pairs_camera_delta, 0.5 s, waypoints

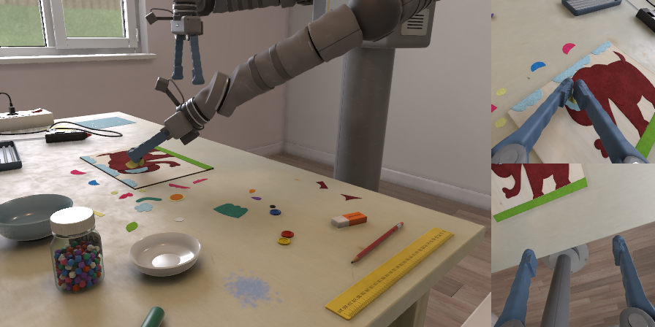R -163 -240 1133, -1 95 30, -53 -26 80, 124. L -253 -21 934, -82 51 27, 13 -30 95, 2. Camera 314, 1 -95 -31

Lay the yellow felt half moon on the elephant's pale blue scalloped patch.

R: position x=+0 y=+0 z=+0 | L: position x=+3 y=+18 z=+12 rotation rx=+0.3 ry=+0.4 rz=+0.3 grip=+22
